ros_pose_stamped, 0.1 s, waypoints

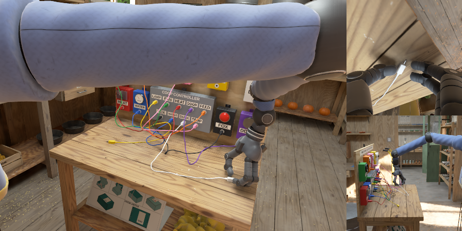R 743 -522 15, -21 17 -96, -61 -79 -1, 30, tips 0 -28 159, 15 24 159, -15 25 160. Base. Camera -8 -683 542, 80 48 -37, 54 -84 8
pose: {position: {x: 0.7432, y: -0.5219, z: 0.0145}, orientation: {x: -0.938, y: 0.319, z: 0.128, w: 0.048}}
gripper: {position: 0.0297}
thumb: {thumb_x: 0.0000, thumb_y: -0.0281, thumb_z: 0.1588}
index: {index_x: 0.0152, index_y: 0.0236, index_z: 0.1594}
middle: {middle_x: -0.0152, middle_y: 0.0246, middle_z: 0.1596}
base: {forward: 0.0000, left: 0.0000, turn_left: 0.000}

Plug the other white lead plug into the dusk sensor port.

pose: {position: {x: 0.7435, y: -0.5219, z: 0.0236}, orientation: {x: -0.939, y: 0.316, z: 0.127, w: 0.049}}
gripper: {position: 0.0340}
thumb: {thumb_x: 0.0000, thumb_y: -0.0304, thumb_z: 0.1591}
index: {index_x: 0.0152, index_y: 0.0269, index_z: 0.1596}
middle: {middle_x: -0.0152, middle_y: 0.0269, middle_z: 0.1598}
base: {forward: 0.0001, left: 0.0000, turn_left: 0.000}
